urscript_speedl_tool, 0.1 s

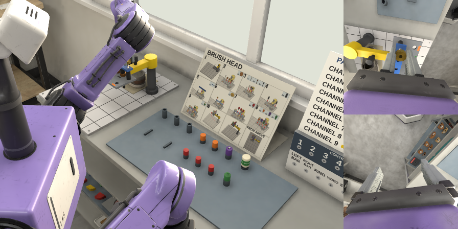R -5 668 403, 0 100 0, 3 0 100, 94. L -170 724 1283, 0 100 0, -72 0 -69, 26. Base. Camera 1001, 0 61 79, 100 0 0

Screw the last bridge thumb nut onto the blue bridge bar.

speedl(in_tool([0.000, 0.000, 0.000, 0.00, 0.00, 0.00]), a=5) # right
rq_move(0) # right
speedl(in_tool([-0.002, -0.001, 0.018, 0.00, 0.00, 0.00]), a=5) # left
rq_move(254) # left
set_base([0.000, 0.000, 0.00])
